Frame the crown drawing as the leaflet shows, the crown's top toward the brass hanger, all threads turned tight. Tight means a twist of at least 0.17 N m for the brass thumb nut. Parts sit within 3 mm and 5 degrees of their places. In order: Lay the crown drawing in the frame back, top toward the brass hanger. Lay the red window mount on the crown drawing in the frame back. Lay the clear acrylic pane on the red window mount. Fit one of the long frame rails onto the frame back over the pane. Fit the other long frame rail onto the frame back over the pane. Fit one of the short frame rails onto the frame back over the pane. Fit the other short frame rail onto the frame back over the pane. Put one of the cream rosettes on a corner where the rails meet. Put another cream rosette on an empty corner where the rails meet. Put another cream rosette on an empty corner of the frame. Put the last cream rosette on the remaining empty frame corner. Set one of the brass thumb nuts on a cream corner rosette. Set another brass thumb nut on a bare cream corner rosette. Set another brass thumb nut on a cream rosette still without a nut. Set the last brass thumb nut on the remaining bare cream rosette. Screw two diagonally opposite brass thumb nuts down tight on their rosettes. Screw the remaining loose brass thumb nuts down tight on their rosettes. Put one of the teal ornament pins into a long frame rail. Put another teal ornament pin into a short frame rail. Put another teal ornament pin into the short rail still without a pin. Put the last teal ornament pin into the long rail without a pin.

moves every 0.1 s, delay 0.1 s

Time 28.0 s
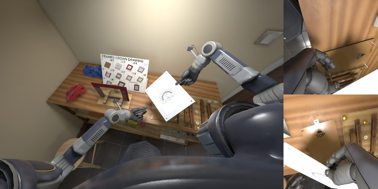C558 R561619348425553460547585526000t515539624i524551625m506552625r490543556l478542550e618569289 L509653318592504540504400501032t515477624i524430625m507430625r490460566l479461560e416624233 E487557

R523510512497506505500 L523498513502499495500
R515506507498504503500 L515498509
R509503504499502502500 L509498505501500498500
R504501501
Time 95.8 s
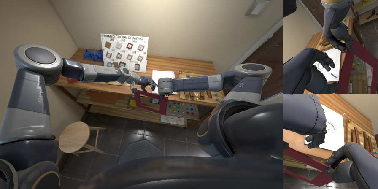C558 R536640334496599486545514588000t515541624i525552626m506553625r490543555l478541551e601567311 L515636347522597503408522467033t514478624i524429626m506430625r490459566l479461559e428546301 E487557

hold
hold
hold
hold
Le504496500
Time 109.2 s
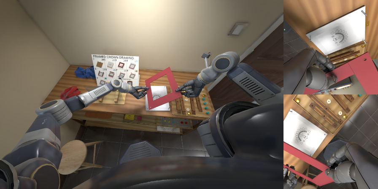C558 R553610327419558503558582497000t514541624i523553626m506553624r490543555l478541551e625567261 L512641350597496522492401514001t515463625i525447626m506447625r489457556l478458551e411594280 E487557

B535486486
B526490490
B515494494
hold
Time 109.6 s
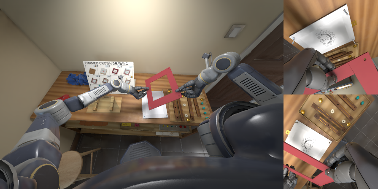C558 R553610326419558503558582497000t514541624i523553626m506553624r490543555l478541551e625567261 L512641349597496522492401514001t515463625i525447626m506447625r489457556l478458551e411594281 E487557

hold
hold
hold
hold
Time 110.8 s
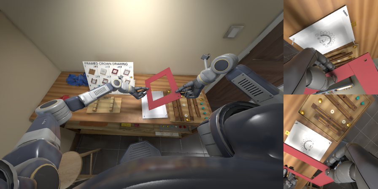C558 R554612327419558503558581497000t514541624i524552626m507553625r490543555l478541551e625569263 L511641350597497522494401514001t515463625i525447626m506447625r489457556l478458551e412594284 E487557

R502543499501502499500t501521491i495485493m499494497e496519494 L492520502502501514500
R500547498501502499500t501519493i495486494e495520495 L492522501501501516500
R500547497t502516494i499486494m499494497e494520497 L492521502502501515500
R500543498501501499500t502515495 L493519502502501514500
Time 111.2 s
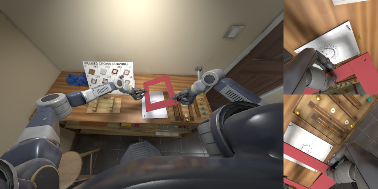C558 R554633327419558505558581497000t513541624i521554626m507554625r490543555l478541551e623577260 L508652351596518521515402512001t515463625i525447626m506447625r489457556l478458551e414588289 E487557

R500539499500502498500t501514495i499487495m499495498 L494518501501501513500
R498538499500501497500 L495519501501501512500
R498539499500501497500t501514495m500494497 L496521501502501511500
R498540499500501497500t501513496i497488495e493515506 L497521501502501511500e518494510
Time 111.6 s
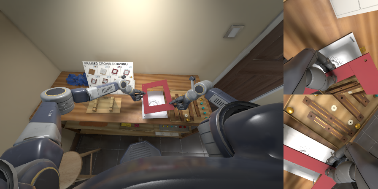C558 R554648327420560506560580496000t514541625i524554626m506555626r490543555l478541551e621585259 L505660352593532520531405510001t515463625i525447626m506446625r489457556l478458551e418584293 E487557

R498540499500501497500t501512496e493514507 L497521501501501511500e520495510
R497537499500501497500e492515507 L497520501501501510500i496511496e520498508
R497533499500501497500e492514507 L498519500501501509500
R498524499500501497500t502513496 L499513500501500507500
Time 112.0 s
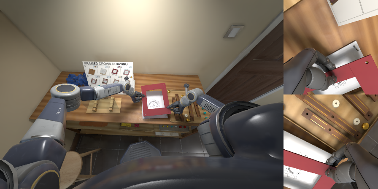C558 R554666327422562506562578495000t513541625i524553626m507556626r490543555l478541551e617592261 L504670353587545519545411508002t514462625i525446626m506445626r489457556l478458551e426583297 E487557

R498515499m499492496 L499508499501500505500
R498506499
Rt504513496
R500499499
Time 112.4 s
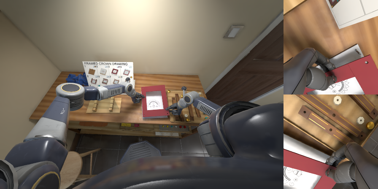C558 R553674327423564507563577494000t512540625i524554626m506556626r490543555l478541551e615596262 L504675354584551519551414507002t514462625i524445627m506445626r489457556l478458551e429583298 E487557

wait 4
R501499500
hold
Lt503486495m500506498
Rt505513495m499491495
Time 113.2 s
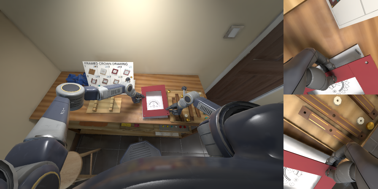C558 R553674327423564507563577494000t513540625i524554626m506556626r490543555l478541551e615595262 L504674354584551519551414507002t514462625i524445627m506445626r489457556l478458551e430583298 E487557

hold
R499501499499500499500 L499500500499500502500
R499502500497500501500 L499502500496500503500
R500503500494500502500 L499502501494500504500
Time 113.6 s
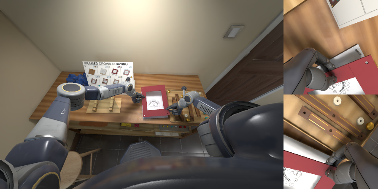C558 R554674327423564507563577493000t513540624i524553626m506556626r490543555l478541551e615596263 L504675354584552518551415508002t514463625i524446626m506445626r489457556l478458551e430583298 E487557

R500504500493500503500 L500502501493500505500
R500504501493500503500 L500503500493500505500
R500504500493500503500 L500503500493500505500
R500504500494500503500 L500502500494500504500
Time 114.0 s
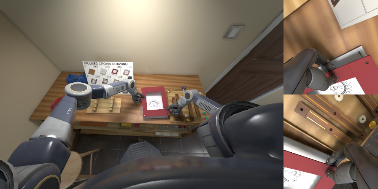C558 R553676328420560500559579485000t513540624i524553626m506556626r490543555l478541551e614597266 L504677354580559512557419517002t514463625i524446626m506445626r489457556l478458551e436584299 E487557

R500504500496500502500 L499503499496500503500
R500504499497500501500 L499504498498500502500
R499505498t506513496m500490494 L499505498
R499505499 L499504499500500501500
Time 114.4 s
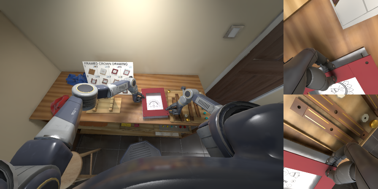C558 R554678328417556496556580479000t513540624i524553626m506556626r490543555l478541551e612598269 L504679354578562508559422522002t514463625i524446626m506445626r489457556l478458551e442585299 E487557

L499502499
hold
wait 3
Lt504485495m499506496
R499499498
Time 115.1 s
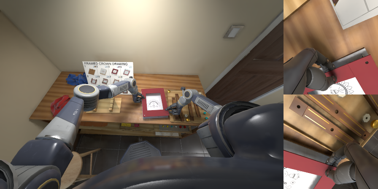C558 R553679328417556496556580479000t513540624i524553626m507556626r490543555l478541551e612599269 L504680354578562508559422522002t514463625i524446626m506445626r489457556l478458551e443586299 E487557

hold
hold
hold
R499502499 L499502499
R499506499 L499505498
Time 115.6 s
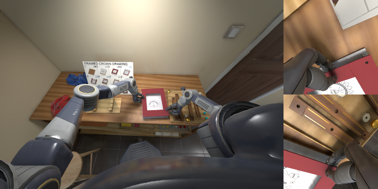C558 R553679328417556496556580479000t514540624i524553626m507556626r490543555l478541551e612599269 L504680354578562508559422522002t515463625i524446626m506445626r489457556l478458551e443586299 E487557

R500507499e498501504 L499507498
R500507499e499500504 L500507498
R499507499t506515495 L500505499
R499508498 L500504499
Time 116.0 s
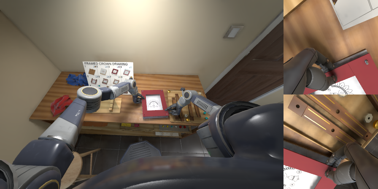C558 R554682328417556496555581480000t513537625i524552626m507554625r490543555l478541551e612599270 L504683354578562508559422522002t515463625i524446627m506446625r489457556l478458551e446589298 E487557

Rt507518495i498491497m499494497
Rt503520494i498494498m499496498 L500501499
hold
hold
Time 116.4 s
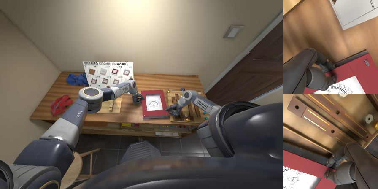C558 R554682328417556497555581480001t512535626i523550625m506552624r490543555l478541551e611600270 L504684354578562508559422522002t515463625i524445627m506446625r489457556l478458551e447590298 E487557

R497502498 L500495499
R497498497 L500491499
R497494497 L500489499
R497492498t504517495i498490496m500493497 L500489498
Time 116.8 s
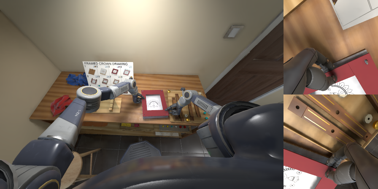C558 R554681328417556496556581479001t512538625i524554626m506555625r490543555l478541551e612599269 L504682354578562508559422522002t515462625i524446627m506446625r489457556l478458551e445589298 E487557

R498491498t503515495i498490496m500492496 L500490498
R498492498 L499493498t502486495m500505498
L499496498
R499498499
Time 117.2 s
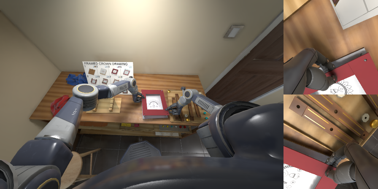C558 R553679327418556496556580479001t513539625i525556627m507555626r490543555l478541551e612598269 L504679354578562508559423522001t515462625i524446626m506446625r489457556l478458551e443586299 E487557

hold
Ri497488495m499491495
R499499499501500499500
R499499499503500498500 L500500498502500499500
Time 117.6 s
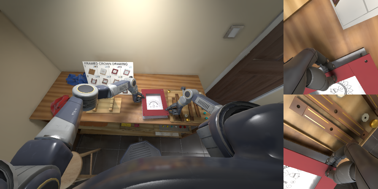C558 R553679327418556496556580479001t513539625i524555626m507556626r490543555l478541551e612598269 L504679354578562508559423522002t515463625i524446626m506446625r489457556l478458551e443586299 E487557

R499500499505500496500t503514496i498490497 L500501498505500498500e492498500
R499500499506500495500 L499501497506499497500
R499499499506499496500i497489496m499490495 L499500497506499497500
R499499499506499496500 L500501497506500497500
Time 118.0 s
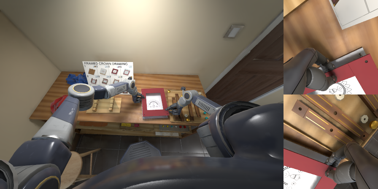C558 R554679328420560500559579484001t513539625i525554627m507556626r490543555l478541551e613598267 L504679354580559512557419517002t515463625i524446626m506446625r489457556l478458551e439585299 E487557

R499500499505500496500 L500501498505500497500
R499500499504500497500 L500501498503500498500
L500500498502500499500
hold
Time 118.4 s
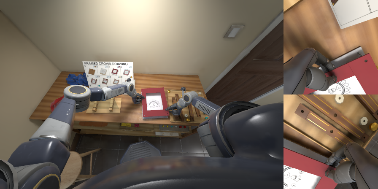C558 R554679328422563504562577491001t513539625i525554626m507555625r490543555l478541551e614597265 L504679354583554517553416512001t515462624i524446626m506446625r489457556l478458551e434586298 E487557

hold
R498500498499500500500 L500500498499500502500
R498501498498500501500 L500500497498500502500
Re499499505 L500500498498500502500
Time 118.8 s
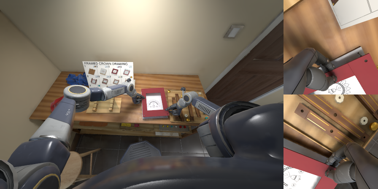C558 R554679327422562503562578490001t513539625i525554626m507555625r490543555l478541551e614597265 L504679354582555517553416512001t515462624i524446626m506446625r489457556l478458551e434586298 E487557

R499501499499500500500 L500500498498500502500
hold
hold
hold
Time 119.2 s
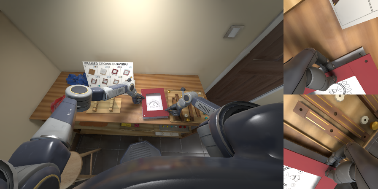C558 R554680327421561502561578488001t513539625i525554626m507555625r490543555l478541551e613598266 L504680353581556515555417514001t515463624i524446626m506446625r489457556l478458551e436586298 E487557

R498499499499500500500 L500499499499500501500
L500499499498501501500
R499499499499500500500
R499499498499500500500 L500499498499500501500
hold
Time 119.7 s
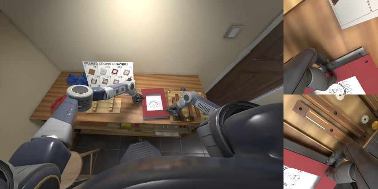C558 R554680327421561501560579487001t513539625i524554626m507555626r490543555l478541551e613598266 L504680354581557514555418515002t515463624i524446626m506446625r489457556l478458551e437587298 E487557

L500499498500500501500
hold
hold
R499499500499500500500t503513496i497488496 L500499499499500501500
hold
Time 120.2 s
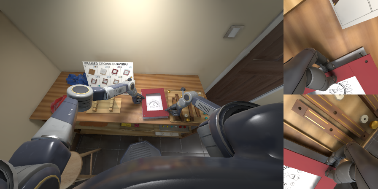C558 R554680327420560501560579486001t513539625i524554626m507555626r490543555l478541551e613598266 L504680353581557513556418516002t515463624i524446626m506446625r489457556l478458551e437586298 E487557

R499500500499500500500 L500499499499500502500
hold
hold
hold
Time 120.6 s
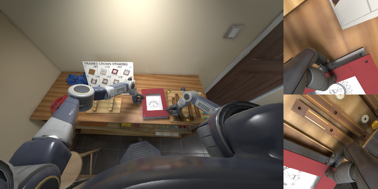C558 R554680327420560500559579485001t513538625i525554627m507555625r490543555l478541551e613598267 L504680354580559513557419517002t515463624i524446626m506446625r489457556l478458551e438586298 E487557

R499502499500500500500 L500501498
R499505499 L500503499499500501500
R499507500500500500500 L500506499
R499508499 L500508498
R499507499 L500507498
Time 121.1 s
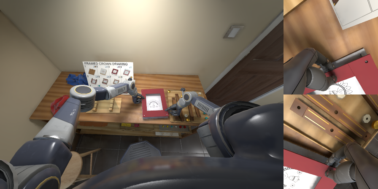C558 R554682327419559500558580485001t513538625i525554627m507555625r490543555l478541551e612599267 L504682354580559512557420517002t515463624i524446626m506446625r489457556l478458551e440588298 E487557

R498506499t504514495m498490494 L500505498
R498503499 Lt502487496i498511496m500506497
L500501498500500501500
hold
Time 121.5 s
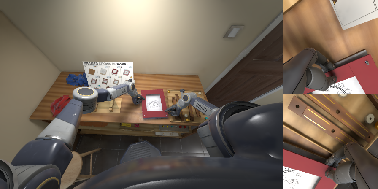C558 R553684327419559500558580485001t513538625i525554627m507555625r490543555l478541551e611600267 L503684354580559512557420517002t515463624i524446626m506446625r489457556l478458551e441589297 E487557

hold
R499499499500500500500t503511497i497491496m499492496 Lt501490497i498508497m499504498
Rt501504499i499497499m500497499 Lt500496499i499503499m500501499
Rt500499500i500501500m500501500 Lt500501500i500499500m500499500
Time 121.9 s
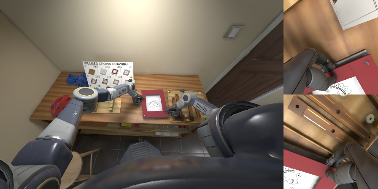C558 R553684327419558500558580484001t513538625i525553626m506555625r490543555l478541551e611600267 L504684354579559512557420518002t515463625i525446626m507446625r489457556l478458551e441589297 E487557

Rt500498500i500503500m500502500 Lt500502500i499498500m500498500
Rt500496500i500503500m500503500 Lt500504500i499497500m500497500
Rt500495500i500504500m500504500 Lt500505500i500497500m500496500
Rt502495499i500507499m500506499r500498504l500499504 Li500494499m500496500r500502503l501501504
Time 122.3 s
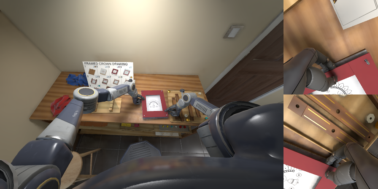C558 R553684327419558500558580484006t512536625i525557627m506557626r490543555l478541551e611600267 L504684353579560512557420518006t515465625i525443627m507444626r489457556l478458551e442589297 E487557

R500500499t502498500i499504499l500499503 Lt500501500i499496499r500502506l500501503
Rt502500500i499502499m500506500r500498507l501498506 Lt500499500i499498499r500501504l501502506
Rt501501500i499499500m500507502l500499503 Li499501500r500500502l500501503
R502500499m500508502r500500502l500500503 L499499499i500501500r500500502
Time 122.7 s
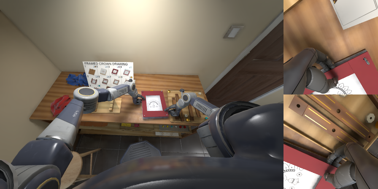C558 R553684327419559500558580485013t514532625i524562626m506559623r490541560l478540554e611600267 L504684354579560512558420518014t515468625i524438626m507439626r490459561l478460554e442589298 E487557

R506500498i500499500r500500502l500500502 L494499498l500500502
R511500498m501508503r500500502 L489498497r500500502
R515500498m501509503l501500502 L487498496r500500502
R515499498r500500502e504495498 L487497496r500500502l501500502
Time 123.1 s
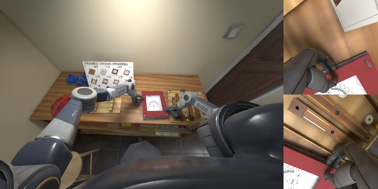C558 R555684327419559500558580484012t515533624i524560626m506560624r490541564l478539558e612600267 L502684353579560512558420518013t515467625i524439626m507439626r490459563l478461557e440589297 E487557

R512493498m501510503 L489491497r500500502e487491502
R507486498r500499501l500499501 L493484498
R505478499m500497500r500499501 L495478499r500501501
R501475499t500496500i500505500m499497499 L496475497t500503500i500497500m500497500
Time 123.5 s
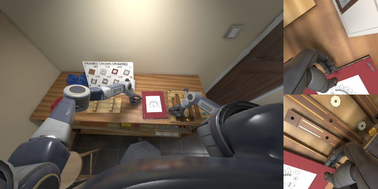C558 R560681327419559500558580485017t515533624i524560626m507569627r490541565l479540559e614597265 L497681352579560512558420518013t515467625i524439626m507439626r490459565l479461559e433585298 E487557

R491479499500497498500m499496498 L496475492500500499500t500509500i500491500m500491500r500501501
R480484500501493497500i500504500 L495476486501500498500
R468481502501489495500e499492529 L493470478501500497500e472475498
R458477503502486492500e496490542 L490464471501499497500
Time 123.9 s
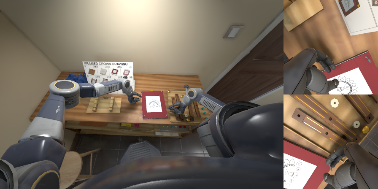C558 R557672327421561496561579488020t514529624i524565626m506565625r490540566l478539560e616594267 L496670349580559513557419517026t515473625i524432626m507432626r490460566l479461559e425578298 E487557

R452475503502484491500e490491550 L486469462501499495500
R450474503502484492500e483492553 L482479454502499492500t500501500
R452475502502485492500e477492553 L478493449502499490500
R454478502502485492500e472494550 L477506448503499489500
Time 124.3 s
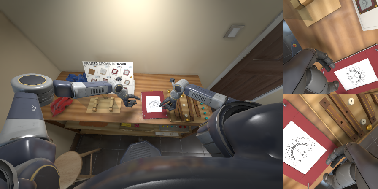C558 R538662328431570481571571505021t514529624i524565626m506565625r490540566l478539560e611589287 L490657334584553516550415516030t515476625i524430626m507430626r490460566l479461559e408566292 E487557

R454480502504485493500e467492548 L477513449503499487500
R453480502505484494500e462490547 L477515451503499487500
R453481502505484494500e457489544 L476517454504498486500
R454482501505485493500e453489540 L476518457505497485500
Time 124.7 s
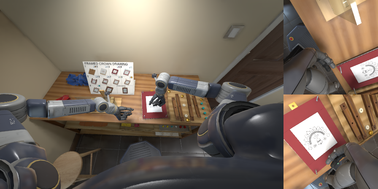C558 R519653329446579471575561526021t514529624i524565626m506565625r490540566l478539560e597585308 L481661313591536520534407513031t515476625i524430626m507430626r490460566l479461559e390572274 E487557

R453482501505485493500e448487536 L478517463505497485500
R451482501505484493500e444487531 L480516469505498486500
R450481501506483494500e440484526 L482512479504499488500
R451482502506483494500e440482520 L485509487503499491500
